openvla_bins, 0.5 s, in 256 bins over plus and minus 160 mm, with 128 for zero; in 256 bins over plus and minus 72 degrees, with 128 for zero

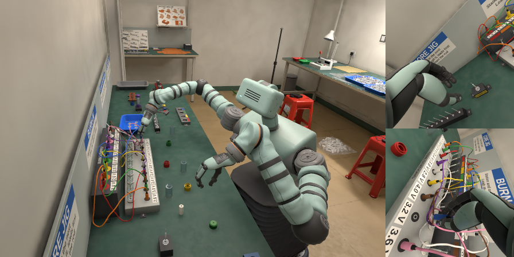R -262 23 1323, -45 79 41, -15 38 -91, 6, tips 13 29 105, 20 48 105, 5 47 105. L 41 165 792, -25 87 42, 89 4 46, 22, tips 12 -22 105, 20 -56 106, 6 -56 105. Base. Camera 747, 5 -89 -45

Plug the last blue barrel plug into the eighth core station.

127 154 141 128 128 128 0 128 128 128 128 128 128 128 128 128 144 150 112 129 140 113 70 128 128 128 128 128 128 128 128 128 128 128 128
